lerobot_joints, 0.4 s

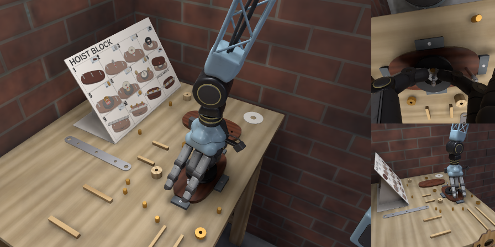R joints -16 39 5 124 -10 17 -67, 557 182 39, 0 0 -100, -12 99 0, 14, tips 0 -20 158, 30 124 157, 0 17 160, -30 124 157. Torso joints 621. Camera 160 645 688, 56 -54 -63, -68 -73 2
{"j1.pos": -16.0, "j2.pos": 39.1, "j3.pos": 4.8, "j4.pos": 123.5, "j5.pos": -10.1, "j6.pos": 17.5, "j7.pos": -67.4, "grip.pos": 9, "thumb_x.pos": 0.0, "thumb_y.pos": -19.6, "thumb_z.pos": 157.9, "index_x.pos": 30.3, "index_y.pos": 124.3, "index_z.pos": 157.4, "middle_x.pos": 0.0, "middle_y.pos": 17.4, "middle_z.pos": 160.1, "ring_x.pos": -30.3, "ring_y.pos": 124.4, "ring_z.pos": 157.3, "t1.pos": 621.2}

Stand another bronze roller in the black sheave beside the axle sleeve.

{"j1.pos": -15.8, "j2.pos": 38.6, "j3.pos": 4.9, "j4.pos": 123.7, "j5.pos": -10.1, "j6.pos": 17.8, "j7.pos": -67.4, "grip.pos": 11, "thumb_x.pos": 0.0, "thumb_y.pos": -21.6, "thumb_z.pos": 157.9, "index_x.pos": 30.3, "index_y.pos": 125.5, "index_z.pos": 156.1, "middle_x.pos": 0.0, "middle_y.pos": 19.4, "middle_z.pos": 160.1, "ring_x.pos": -30.3, "ring_y.pos": 124.0, "ring_z.pos": 157.6, "t1.pos": 621.3}
